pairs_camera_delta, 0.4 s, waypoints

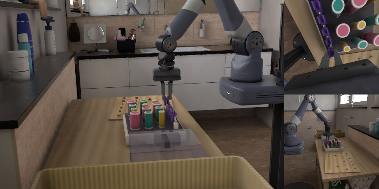R 104 10 1457, 3 97 23, -99 5 -9, 17. Base. Camera 1256, -3 -97 -23

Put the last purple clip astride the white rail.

position x=+1 y=+24 z=+6 rotation rx=+0.0 ry=+0.0 rz=+0.1 grip=-5 | base forward=+0 left=+0 turn_left=+0.0
